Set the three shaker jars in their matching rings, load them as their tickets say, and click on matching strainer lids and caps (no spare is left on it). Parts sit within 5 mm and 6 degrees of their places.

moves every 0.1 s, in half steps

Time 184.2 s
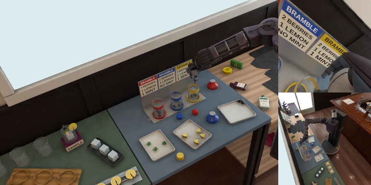C540 R539706508500600500472500596015t513520605i513559606m505537562r492534555l482533550e609637478

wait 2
Rt500496501i501506501m500500506
Rt500486501i500516501m499507523
Rt500476500i505524500m498529539
Rt500475498i505522498m500549535
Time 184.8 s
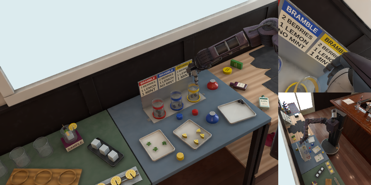C540 R539706508500600500472500596051t513502606i515579607m504551596r492534555l482533550e609637478

Rt500482497i506514497m501540519
Rm502525503
Rm501512499
Ri501503499
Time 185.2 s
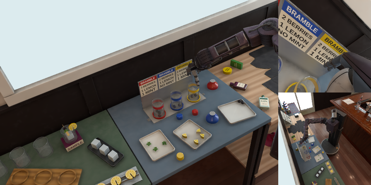C540 R539706508500600500472500596081t513490603i519586605m505586605r492534555l482533550e609637478

hold
Rm500501500
R496496494t500512501i500492500m500491500
R477490487t500513501i500488500m500488500
